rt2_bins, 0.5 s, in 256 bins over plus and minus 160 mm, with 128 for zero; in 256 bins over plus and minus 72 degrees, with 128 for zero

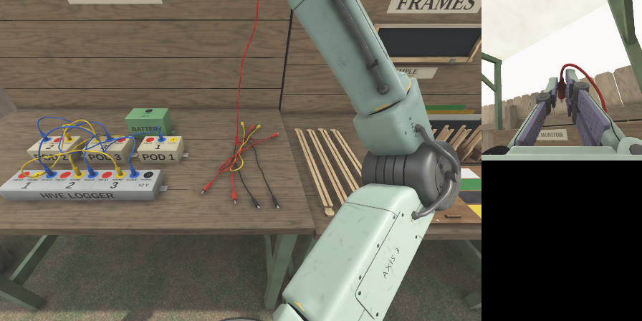R 756 34 703, 75 27 60, 46 -87 -18, 11. Base. Head 0 40. Camera 241 0 502, 76 0 -64, 0 -100 0

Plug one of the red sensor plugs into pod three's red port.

0 123 127 196 129 92 99 255 128 128 128 128 128
